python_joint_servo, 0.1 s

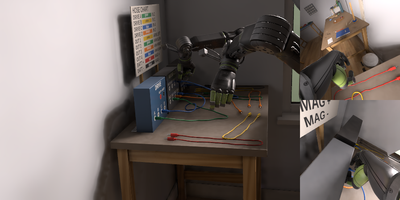R joints 106 19 -109 54 -104 99 -53, 645 -257 116, 20 4 -98, -4 -100 -5, 9, tips 17 29 107, 18 65 108, 6 42 70, -10 41 61, -22 40 56. L joints 137 45 -126 126 -88 104 -17, 399 283 137, 24 0 -97, 1 -100 0, 9, tips 18 -30 107, 18 -64 108, 7 -43 74, -10 -40 66, -21 -39 59. Torso joints 256. Base. Camera 202 1483 504, 32 -91 -26, -95 -31 -7
right.servo_j([1.852, 0.323, -1.908, 0.945, -1.808, 1.736, -0.925])
right.gripper.move(0.009)
right.move_thumb(0.017, 0.029, 0.107)
right.move_index(0.018, 0.065, 0.108)
right.move_middle(0.006, 0.042, 0.070)
right.move_ring(-0.010, 0.041, 0.061)
right.move_little(-0.022, 0.040, 0.056)
left.servo_j([2.390, 0.783, -2.191, 2.203, -1.537, 1.812, -0.298])
left.gripper.move(0.009)
left.move_thumb(0.018, -0.030, 0.107)
left.move_index(0.018, -0.064, 0.108)
left.move_middle(0.007, -0.043, 0.074)
left.move_ring(-0.010, -0.040, 0.066)
left.move_little(-0.021, -0.039, 0.059)
torso.move(0.256)
base.move(0.000, 0.000, 0.000)

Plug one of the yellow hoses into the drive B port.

right.servo_j([1.910, 0.422, -1.896, 1.160, -1.799, 1.775, -0.855])
right.move_middle(0.006, 0.043, 0.074)
right.move_ring(-0.010, 0.041, 0.064)
right.move_little(-0.021, 0.040, 0.057)
left.servo_j([2.391, 0.783, -2.190, 2.204, -1.537, 1.812, -0.298])
left.move_thumb(0.017, -0.029, 0.106)
left.move_index(0.017, -0.064, 0.108)
left.move_middle(0.006, -0.044, 0.073)
